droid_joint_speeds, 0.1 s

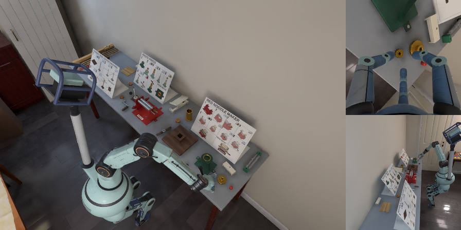R joints 62 33 92 59 47 -41, 377 -483 59, 57 -2 -82, 40 -87 29, 45, tips 0 -30 147, 27 15 146, -27 16 147. Torso joints 196. Base. Camera -186 -750 1396, 44 48 -76, 72 -69 -2

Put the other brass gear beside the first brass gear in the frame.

[-0.12, 0.16, -0.09, 0.09, -0.12, -0.03, 0.68, 0.000, 0.000, 0.000, 0.000, 0.000, 0.000, 0.000, 0.000, 0.000, 0.000, 0.000, 0.000, 0.00]
